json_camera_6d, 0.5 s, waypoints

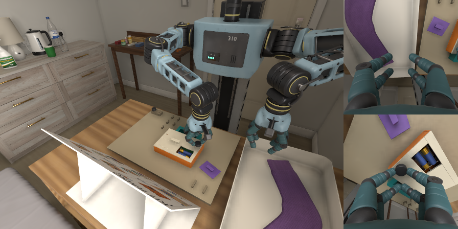R 98 94 690, 1 70 72, -97 17 -15, 19, tips 19 -16 131, 19 18 131, -19 7 127, -19 -5 127. L 287 90 548, 6 79 61, -84 -29 45, 32, tips 19 24 131, 19 -24 131, -19 -24 131, -19 24 131. Base. Camera 563, -4 -81 -59
{"right": {"position": [0.098, 0.094, 0.690], "rotation": [0.227, 0.698, -0.679, -0.974, 0.167, -0.154], "gripper": 0.019, "thumb": [0.019, -0.016, 0.131], "index": [0.019, 0.018, 0.131], "middle": [-0.019, 0.007, 0.127], "ring": [-0.019, -0.005, 0.127]}, "left": {"position": [0.287, 0.090, 0.548], "rotation": [-0.532, 0.546, -0.647, -0.844, -0.286, 0.453], "gripper": 0.032, "thumb": [0.019, 0.024, 0.131], "index": [0.019, -0.024, 0.131], "middle": [-0.019, -0.024, 0.131], "ring": [-0.019, 0.024, 0.131]}, "base": [0.000, 0.000, 0.000]}

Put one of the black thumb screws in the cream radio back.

{"right": {"position": [0.098, 0.096, 0.691], "rotation": [0.220, 0.701, -0.678, -0.975, 0.163, -0.148], "gripper": 0.004, "thumb": [0.019, -0.013, 0.130], "index": [0.020, 0.014, 0.129], "middle": [-0.019, 0.005, 0.127], "ring": [-0.019, -0.004, 0.127]}, "left": {"position": [0.287, 0.090, 0.548], "rotation": [-0.533, 0.539, -0.652, -0.845, -0.289, 0.450], "gripper": 0.033, "thumb": [0.019, 0.024, 0.132], "index": [0.019, -0.026, 0.132], "middle": [-0.019, -0.024, 0.131], "ring": [-0.019, 0.025, 0.131]}, "base": [-0.001, 0.000, -0.001]}
